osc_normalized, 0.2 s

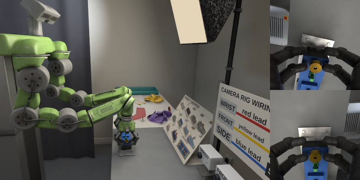R 482 -86 58, 0 0 -100, -100 2 0, 30, tips 19 -23 130, 18 23 131, -18 23 129, -18 -22 130. L 482 97 57, 0 0 -100, 98 18 0, 30, tips 18 23 130, 18 -23 131, -18 -22 130, -18 22 130. Base. Camera 406 -981 604, 13 96 -25, 99 -13 2

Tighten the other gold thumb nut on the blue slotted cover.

[0.042, 0.011, -0.002, 0.011, -0.003, 0.636, 0.70, 0.000, 0.041, 0.000, 0.000, -0.033, 0.000, 0.000, -0.026, 0.008, 0.000, 0.024, 0.006, -0.039, -0.015, 0.001, 0.001, -0.003, 0.636, 0.70, 0.000, -0.041, 0.000, 0.000, 0.033, 0.000, 0.000, 0.031, 0.004, 0.000, -0.031, 0.003, 0.000, 0.000, 0.000]
